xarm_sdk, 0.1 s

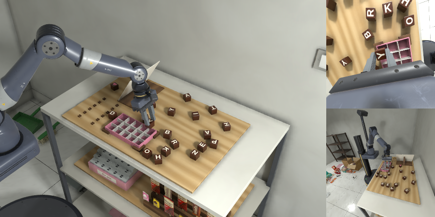R 494 -415 95, 1 -25 -97, -100 -1 -1, 30. Base. Camera -382 -1138 1085, 62 46 -63, 60 -80 0
arm.set_servo_cartesian([493.8, -414.7, 94.9, -179.7, -14.7, -89.7])
arm.set_gripper_position(229)
base.move(0.0, 0.0, 0.0)

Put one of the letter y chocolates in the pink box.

arm.set_servo_cartesian([490.3, -417.5, 92.9, -179.6, -14.7, -90.2])
arm.set_gripper_position(217)
base.move(0.1, 0.0, 0.0)
